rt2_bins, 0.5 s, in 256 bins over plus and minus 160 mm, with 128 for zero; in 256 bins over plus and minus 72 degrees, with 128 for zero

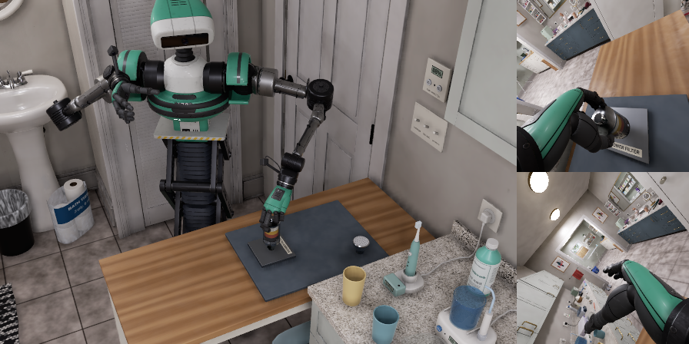R 526 -22 625, 43 90 0, 90 -43 -3, 96, tips 15 -12 123, 21 106 124, 4 106 125, -13 107 122, -28 104 102. L 475 349 145, -3 -2 -100, -89 46 2, 51, tips 13 -14 124, 24 -80 125, 6 -80 125, -10 -42 57, -22 -41 52. Base. Camera 1956 417 1390, -82 -6 -57, -7 100 -1

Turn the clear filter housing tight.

0 128 128 128 128 128 128 0 128 128 128 128 128 128 128 128 128 128 128 128 128 128 128 130 131 127 130 123 26 158 128 128 128 128 128 128 128 128 128 128 128 128 128 128 128 128 128 128
